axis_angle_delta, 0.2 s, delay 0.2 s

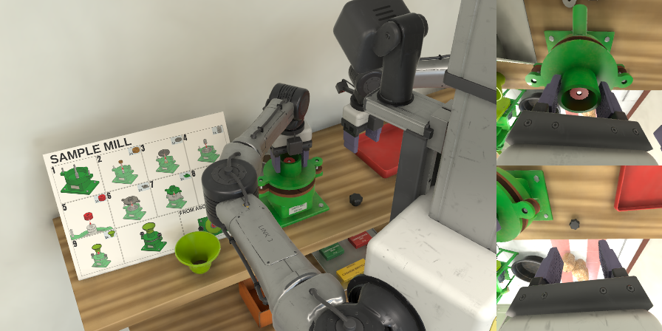R 426 -327 190, 0 0 -100, -16 -99 0, 60. L 529 -182 152, 0 0 -100, -48 -88 0, 57. Base. Camera -194 603 1026, 57 -52 -64, -70 -72 -5

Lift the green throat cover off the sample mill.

right position: 1.0 1.3 0.1; rotation: 0.00 -0.02 1.00 0.5
left position: 0.1 2.6 5.3; gripper: 4.7
base: 0.0 0.0 0.0
